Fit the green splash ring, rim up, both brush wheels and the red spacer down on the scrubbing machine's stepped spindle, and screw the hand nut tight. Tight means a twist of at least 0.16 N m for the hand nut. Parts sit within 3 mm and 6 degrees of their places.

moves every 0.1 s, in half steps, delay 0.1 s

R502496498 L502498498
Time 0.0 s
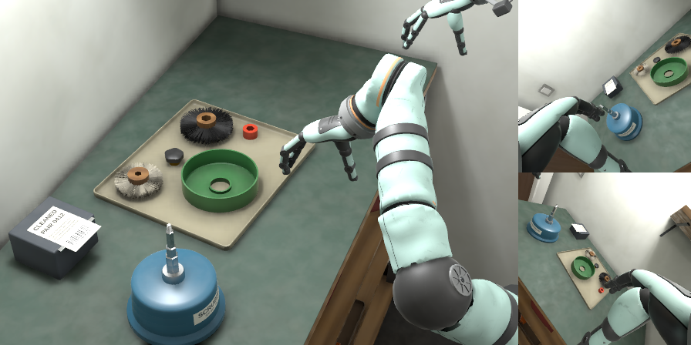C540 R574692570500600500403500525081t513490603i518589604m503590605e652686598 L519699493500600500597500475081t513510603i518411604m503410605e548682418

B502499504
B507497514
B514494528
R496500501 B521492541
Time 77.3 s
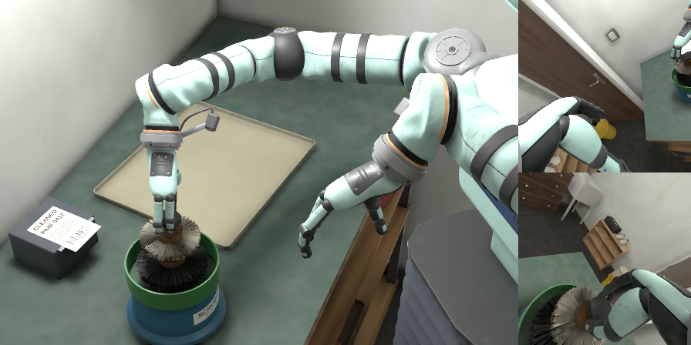C540 R460728498500600501484501401034t513517604i518563605m503564605e509696573 L522673432500600500595500530081t513510603i518411604m503410605e590638380

R502498498500606502500t503535486
R502498500500608502500t503533487i499478493m500487496
R502498500500608500500t503530490i499481495m500489497
R500498500500608500500t502527492i499482496
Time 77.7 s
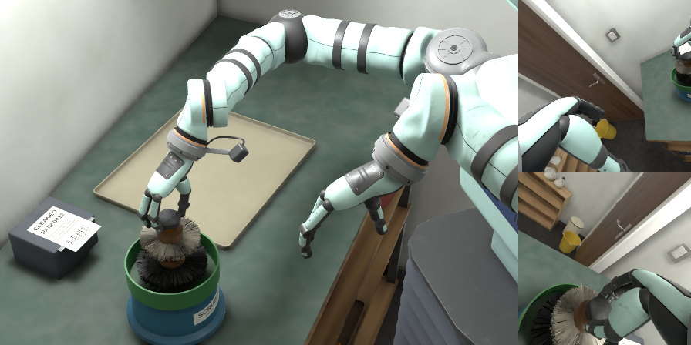C540 R460728497501600501418501443034t513517604i518563605m503563605e511691578 L522673432500600500595500530081t513510603i518411604m503410605e590638380

R500498500500610502500t502525493i499483496m501490497
R500498500500610502500t502523494i499485497m501491498
R500498502502608500500t502521495i499486497
R500498502502606500500m500492498
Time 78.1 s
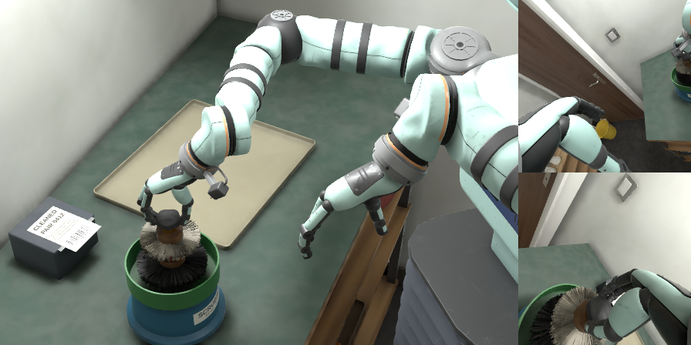C540 R460728497501600499403501522035t513516604i518563605m503563605e506684566 L522673432500600500595500530081t513510603i518411604m503410605e590638380

R500498502502592502500t501522494
R502496502504570501500t501518496i499489498m500493498
R502496502502540500500t501506499i500496499m501498499
Rt500499500i500501500m501500500
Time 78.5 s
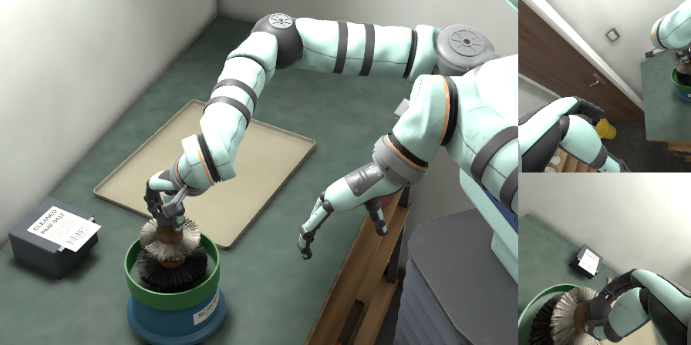C540 R459728497500600500433500574035t513516604i518563605m503564605e504676549 L522674432500600500595500530081t513510603i518411604m503410605e590638380

Rt501499500i500501500m500501500
Rt501499500i500502500m500502500
Rt500498500i500502500m500502500
Rt500494500i500506500m500505500
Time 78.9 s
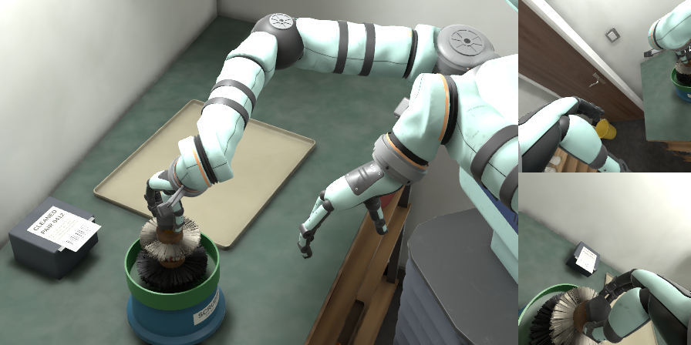C540 R459728497500600500435500576040t513513605i518565605m503566605e504675547 L522673432500600500595500530081t513510603i518411604m503410605e590638380

R502498502t500495500i500505500m500503500
Rt500497500i500502500m500502500
R502498502500480500500t499500500
R502496502500452500500i499499500
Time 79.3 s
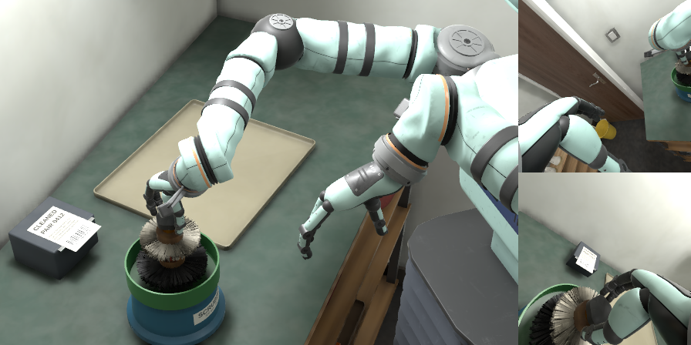C540 R459728497500600500433500574048t513508605i518570605m503569605e504675548 L522674432500600500595500530081t513510603i518411604m503410605e590638380

R504498501500424500500
R504498501500404500500t500501500
R505498503498396500500
R505498503498394500500
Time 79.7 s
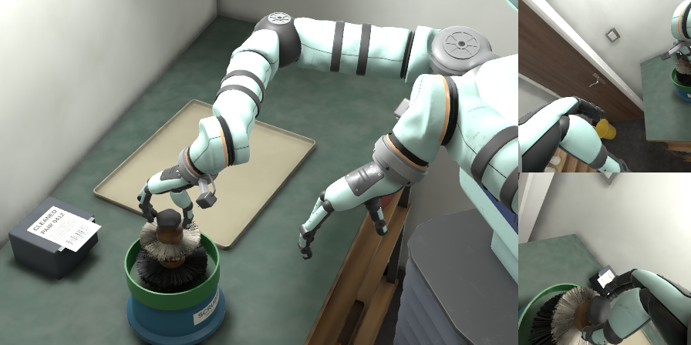C540 R460728497500600501402500522047t513509605i517569605m503569605e505682561 L522673432500600500595500530081t513510603i518411604m503410605e590638380

R504498501498392500500
R502496502498392498500
R502496502498392498500
R502496502498392500500
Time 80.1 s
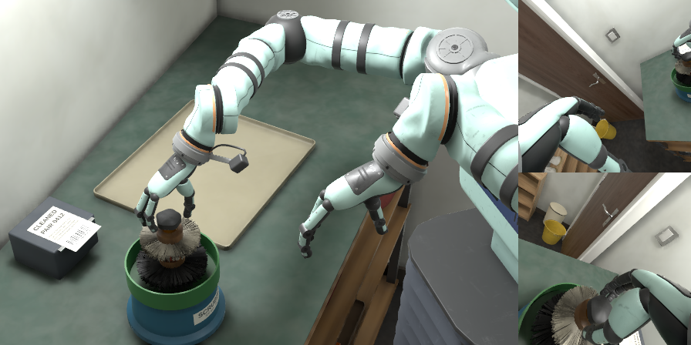C540 R460728497501600502418501443047t513509605i517569605m503569605e510690576 L522673432500600500595500530081t513510603i518411604m503410605e590638380

R501498504498392500500
R500498502498394498500t500501500i500499500m500499500
R502496500498406498500t500505500i500495500m500495500
R504496499498422498500
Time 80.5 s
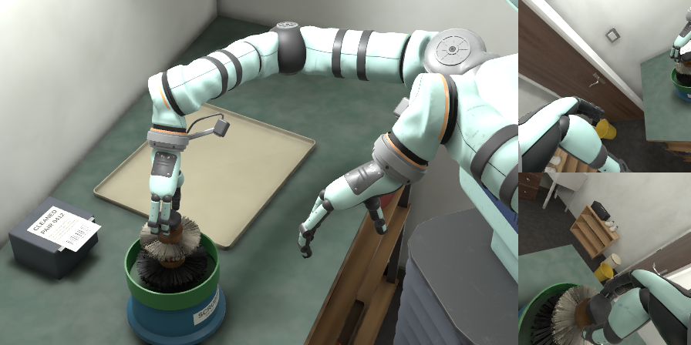C540 R460728498500600501484501401046t513510605i517568605m503568605e510695575 L522673432500600500595500530081t513510603i518411604m503410605e590638380

R504496499498448500500t500505500i500495500m500495500
R504496499500476500500t500504500i500501500m500501500
Rt500501500i500499500m500499500
R504496501500502500500t501516497i500489498m500494498
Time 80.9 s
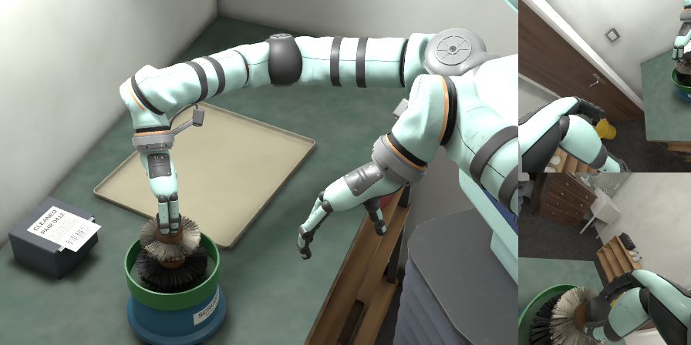C540 R460728498500600500517500401039t513514605i517566605m503565606e507697568 L522674432500600500595500530081t513510603i518411604m503410605e590638380

R502498502500524500500t502529491i500480495m500489497
R502498500502550500500t504536486i500476493m501486496
R502496500502576500500i499477493
R502498500500596502500t504536486i498476493m500485496
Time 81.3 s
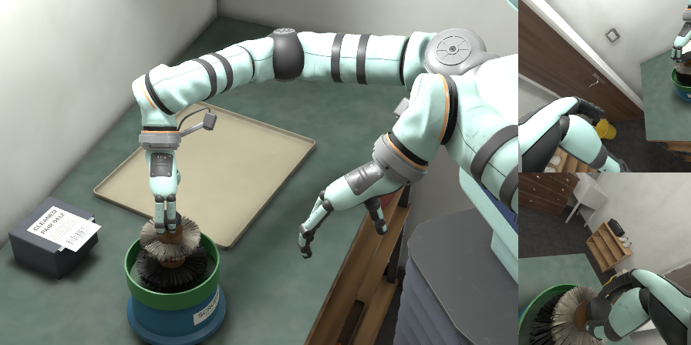C540 R460728498500600501490501401034t513517604i519563605m504564605e509696572 L522673432500600500595500530081t513510603i518411604m503410605e590638380

R502498500500606502500m500485496e511478533
R502498500500608500500t503533487i499477493m500486496
R500498500500608500500t503529490i499479494m501487496
R500498500500608502500t503525492i499482495m501488497
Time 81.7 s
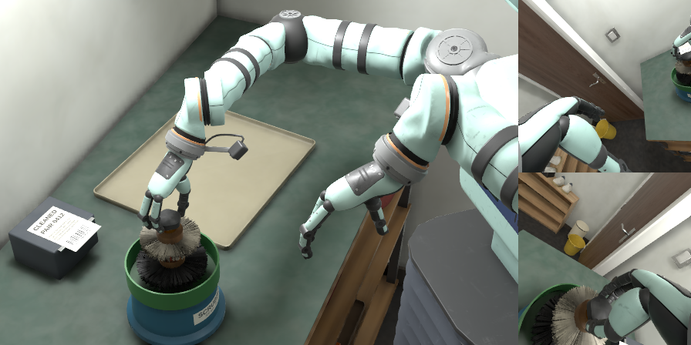C540 R460728497501600501421501438034t513517604i519563605m503564605e511691578 L522673432500600500595500530081t513510603i518411604m503410605e590639380

R500498500500608502500t503523493i499484496m501490497
R500498500500608502500t502521494i499485497m501490498
R500498502502608500500
R500498502502608500500t502524493i499484496
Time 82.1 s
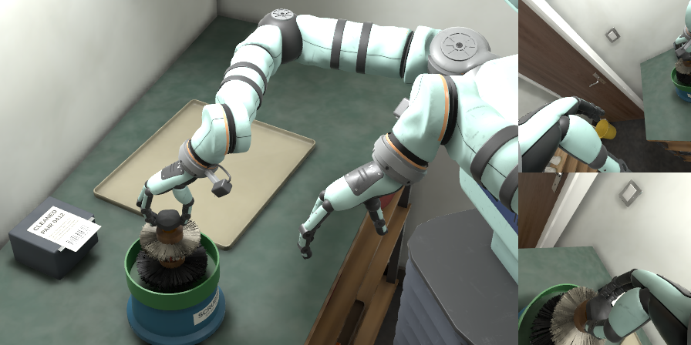C540 R460728497500600499401501516035t513516604i518563605m504564605e507685568 L522673432500600500595500530081t513510603i518411604m503410605e590638380

R500498502504596501500t501525493i499483496m500490497
R502498502504580501500t501524494i499484497
R502496502502550500500t501511498i499493499m500496499
Rt501500500i500501500m501500500
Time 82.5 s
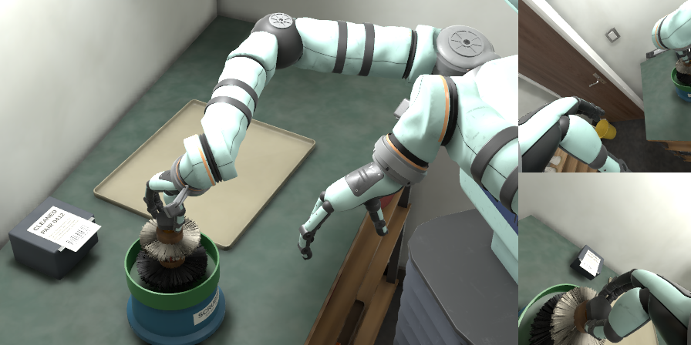C540 R459728497500600500432499573035t513516604i519563605m503564605e504676550 L522674432500600500595500530081t513510603i518411604m503410605e590638380

R503498504500500500500t501499500i500501500m500501500
R503498504500496500500t501499500i500502500m500502500
R502498502500476500500t500499500i500502500m500502500
R502498500500450500500t500497500i500504500m500504500
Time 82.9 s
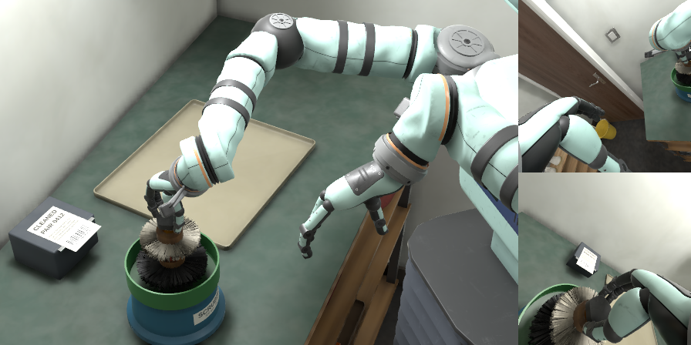C540 R459728497500600500432500573039t514513604i519565605m504565605e504675548 L522673432500600500595500530081t513510603i518411604m503410605e590638380

R504498501500424498500t499494500i500505500m500504500
R504498501500406498500t499496500i499503500m500502500
R505498503498396500500i499501500m500501500
R505496503498394500500
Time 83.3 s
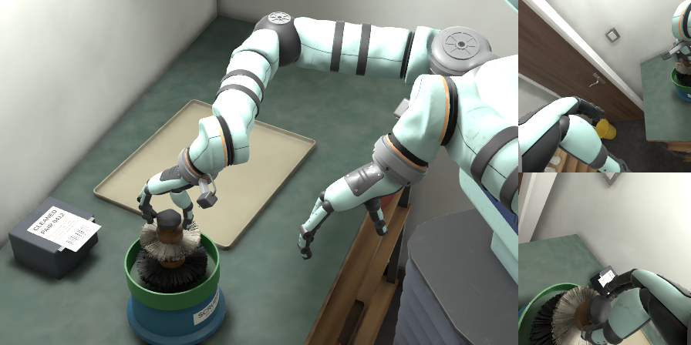C540 R460728497501600501402501520048t513509605i518569605m504569605e505682561 L522674432500600500595500530081t513510603i518411604m503410605e590638380

R505496503498394500500t500501500
R504498501498394500500
R502498502498392500500
R500496502498394498500
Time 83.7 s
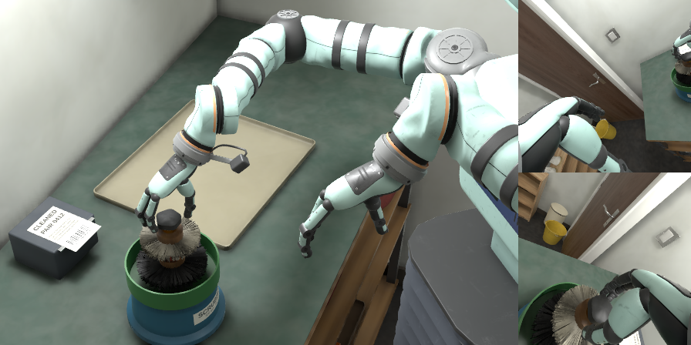C540 R460728497500600502418501443047t513509605i518569605m504569605e510690577 L522673432500600500595500530081t513510603i518411604m503410605e590639380

R500496502498394498500
R502496502498394498500t500501500i500499500m500499500
R502496502498406498500t500505500i500495500m500495500
R502496500498422498500
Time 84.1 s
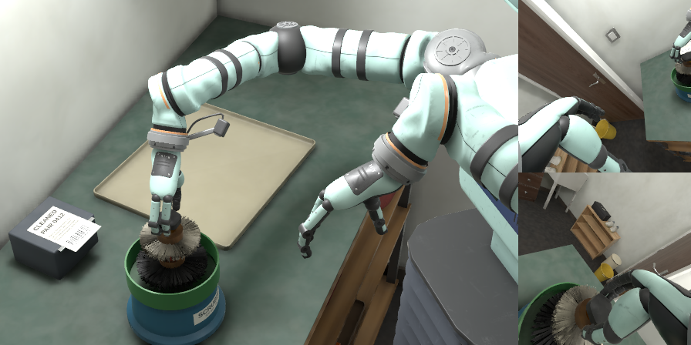C540 R460728498500600501484501401046t513510605i518569605m504569605e510695575 L522673432500600500595500530081t513510603i518411604m503410605e590639380

R504496497498450500500t500505500i500495500m500495500
R504496499500478500500t499504500i500501500m500501500
Rt500501500i500499500m500499500
R504496501500502500500t500515497i500489498m500494498
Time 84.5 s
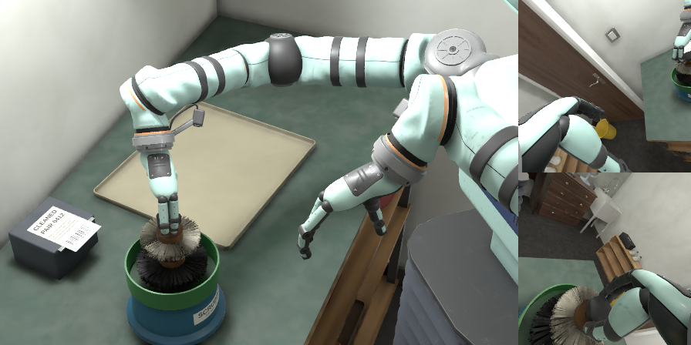C540 R460728498500600500516500401039t513514605i518566606m504566606e507696568 L522674432500600500595500530081t513510603i518411604m503410605e590638380

R504498499500522500500t502529491i500479495m500488496
R502498500500550500500t503535487i499476493m500486496
R502496500500576500500
R502498500500596500500t504536486i499476492m501485496
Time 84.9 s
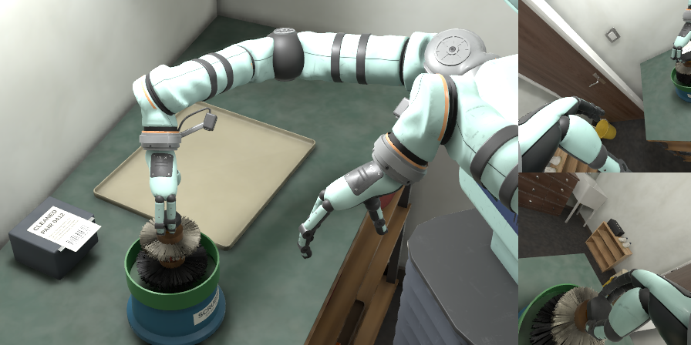C540 R460728498500600501490501401034t513517604i518563605m503564605e509696572 L522673432500600500595500530081t513510603i518411604m503410605e590638380

R502498500500606502500t504535486
R502498500500608502500t504533487i499477493m501486496e501472508
R500498500500608500500t504530489i498479494m500487496
R500498500500608500500t504527491i498481495m500488497
